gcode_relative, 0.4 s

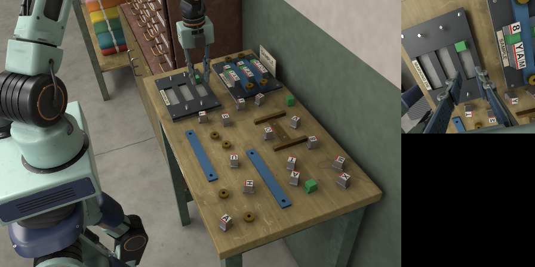R 462 263 935, -1 0 -100, 100 -7 -1, 30. Base. Camera 182 -706 1622, 19 71 -68, 94 -34 -9

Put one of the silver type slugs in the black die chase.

G91 G1 X-6.1 Y-97.9 Z0.3 A-0.2 B0.0 C-6.1 S29.9
